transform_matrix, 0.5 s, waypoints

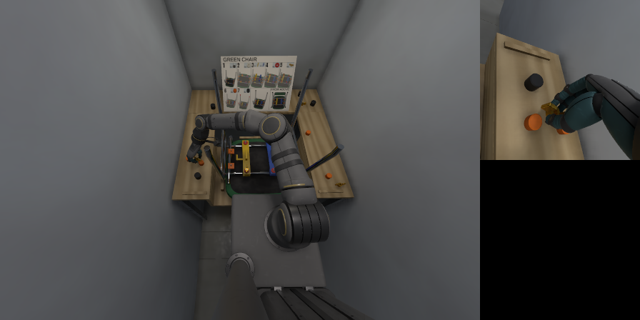R 385 371 208, 7 -1 -100, -68 73 -5, 11, tips 14 27 105, 20 50 105, 6 50 106. Base. Head 0 62. Camera 4 159 913, 47 0 -88, 0 -100 0
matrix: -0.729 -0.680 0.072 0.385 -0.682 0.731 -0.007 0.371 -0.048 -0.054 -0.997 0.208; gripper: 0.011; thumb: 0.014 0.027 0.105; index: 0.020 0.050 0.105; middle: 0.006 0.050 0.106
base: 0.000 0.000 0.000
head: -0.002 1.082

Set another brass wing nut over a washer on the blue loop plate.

matrix: -0.947 -0.308 0.088 0.405 -0.317 0.940 -0.126 0.300 -0.045 -0.147 -0.988 0.217; gripper: 0.000; thumb: 0.014 0.041 0.100; index: 0.019 0.043 0.103; middle: 0.005 0.042 0.102
